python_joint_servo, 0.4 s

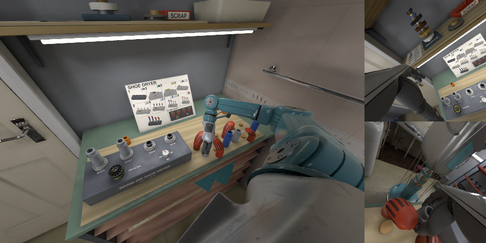R joints 25 73 -29 95 108 -95 -108, 321 -406 70, 0 0 -100, -50 87 0, 42, tips 15 18 124, 21 75 125, 4 74 125. L joints 151 -15 -78 37 -85 108 -125, 402 -79 616, 0 0 -100, -100 0 0, 96, tips 15 12 123, 21 -106 124, 4 -106 125. Torso joints 347. Base. Camera 118 -57 563, 57 -51 -64, -67 -74 0
right.servo_j([0.433, 1.266, -0.504, 1.651, 1.888, -1.650, -1.884])
right.gripper.move(0.042)
right.move_thumb(0.015, 0.018, 0.124)
right.move_index(0.021, 0.075, 0.125)
right.move_middle(0.004, 0.074, 0.125)
left.servo_j([2.630, -0.267, -1.354, 0.638, -1.486, 1.892, -2.189])
left.gripper.move(0.096)
left.move_thumb(0.015, 0.012, 0.123)
left.move_index(0.021, -0.106, 0.124)
left.move_middle(0.004, -0.106, 0.125)
torso.move(0.347)
base.move(0.000, 0.000, 0.000)

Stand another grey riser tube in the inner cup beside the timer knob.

right.gripper.move(0.029)
right.move_thumb(0.015, 0.024, 0.124)
right.move_index(0.021, 0.067, 0.125)
right.move_middle(0.004, 0.066, 0.125)
